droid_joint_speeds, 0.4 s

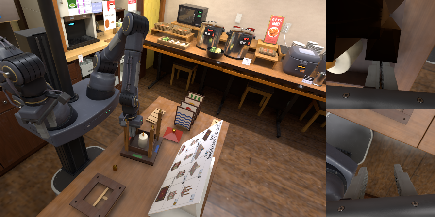R joints -1 -20 -3 129 -22 72 -21, 240 -282 312, 0 0 -100, 45 -89 -1, 42. L joints -29 50 -2 120 -54 25 1, 359 37 76, 9 2 -100, -98 -20 -10, 3. Torso joints 584. Base. Camera 733 -510 772, -30 74 -61, 89 45 11

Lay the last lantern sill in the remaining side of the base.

[0.00, 0.00, 0.00, 0.00, 0.00, 0.00, 0.00, 0.62, 0.01, 0.00, 0.01, 0.00, 0.01, 0.01, -0.01, 0.84, 0.000, 0.000, 0.000, 0.000]
